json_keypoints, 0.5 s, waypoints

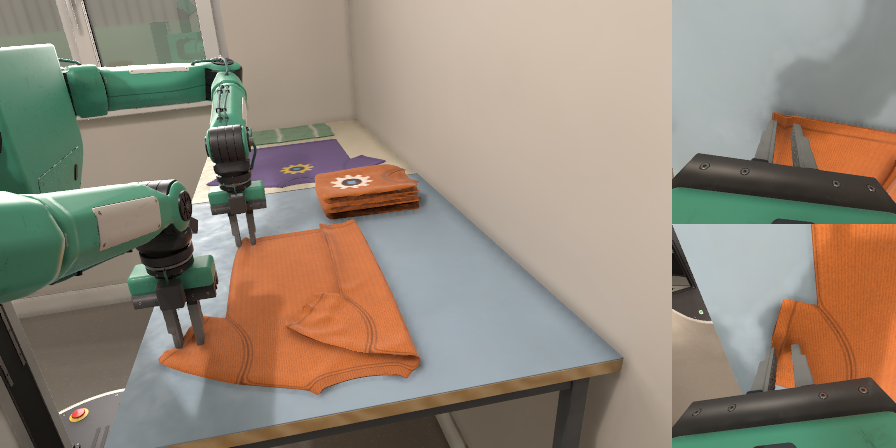R 338 -279 14, 0 1 -100, 100 -7 0, 20. L 437 40 14, 0 0 -100, 100 -6 0, 20. Base. Camera 461 -898 428, 17 90 -40, 97 -22 -9
{"right": {"points": [338.4, -280.2, 134.4, 318.2, -277.8, 14.5, 358.1, -280.6, 14.3]}, "left": {"points": [437.4, 39.5, 134.3, 456.9, 38.7, 14.2, 417.4, 41.0, 14.3]}, "base": [0.0, 0.0, 0.000]}

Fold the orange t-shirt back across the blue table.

{"right": {"points": [345.2, -281.1, 132.5, 329.4, -279.4, 12.6, 359.4, -281.6, 12.4]}, "left": {"points": [443.4, 39.0, 131.6, 457.5, 38.7, 11.5, 427.8, 40.4, 11.7]}}
